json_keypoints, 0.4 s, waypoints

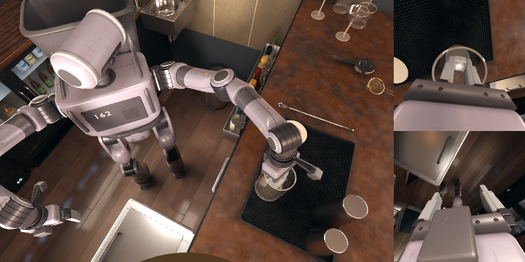R 477 -251 1138, 0 0 -100, 0 -100 0, 94. L 596 444 1235, 24 8 -97, 35 -94 1, 26. Camera 714 173 1924, -46 12 -88, 32 95 -4
{"right": {"points": [476.8, -251.0, 1257.9, 476.9, -194.0, 1137.9, 476.8, -308.0, 1137.9]}, "left": {"points": [567.6, 434.8, 1351.2, 604.5, 422.5, 1235.4, 588.5, 465.6, 1234.9]}}

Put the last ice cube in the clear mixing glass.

{"right": {"points": [476.6, -251.2, 1258.0, 476.7, -194.1, 1138.0, 476.6, -308.1, 1138.0]}, "left": {"points": [571.5, 436.0, 1343.1, 604.3, 427.4, 1226.5, 591.5, 462.1, 1226.2]}}
